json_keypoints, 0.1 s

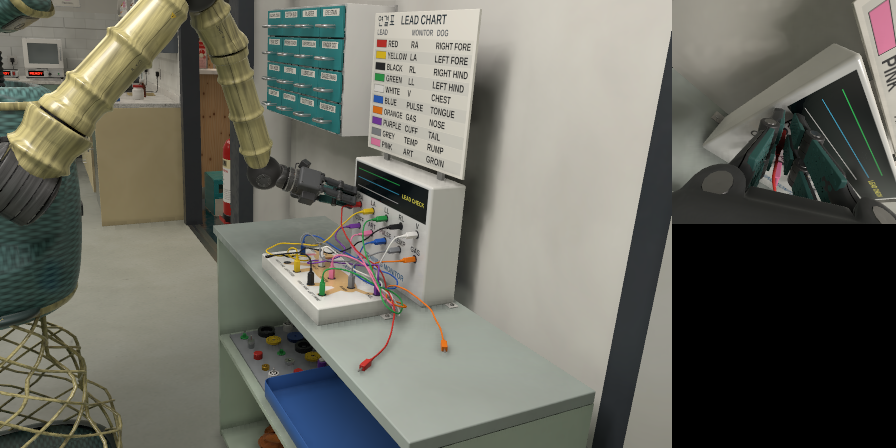R 832 -165 941, 92 -27 -28, -4 -78 62, 11. Base. Camera 56 -1498 1328, 47 84 -29, 88 -47 4
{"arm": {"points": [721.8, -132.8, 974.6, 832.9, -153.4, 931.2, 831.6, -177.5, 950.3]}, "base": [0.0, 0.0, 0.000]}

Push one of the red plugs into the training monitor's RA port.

{"arm": {"points": [723.2, -133.2, 974.3, 834.1, -157.5, 934.3, 833.3, -173.1, 946.7]}, "base": [0.1, 0.1, 0.000]}
